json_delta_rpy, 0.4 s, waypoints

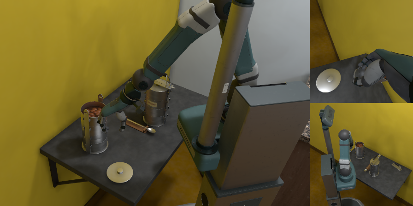R 146 440 193, -5 -8 -100, 26 96 -9, 40, tips 14 19 125, 21 74 126, 4 74 125. Base. Camera -683 583 964, 75 -27 -60, -27 -96 9

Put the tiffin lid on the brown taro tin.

{"arm": {"position": {"x": -58.0, "y": -17.2, "z": -133.2}, "rotation": {"roll": 4.7, "pitch": -2.3, "yaw": 9.1}, "thumb": {"thumb_x": 0.2, "thumb_y": -0.5, "thumb_z": -0.1}, "middle": {"middle_x": 0.0, "middle_y": 0.0, "middle_z": 0.8}}, "base": {"forward": -0.1, "left": 0.0, "turn_left": 0.0}}
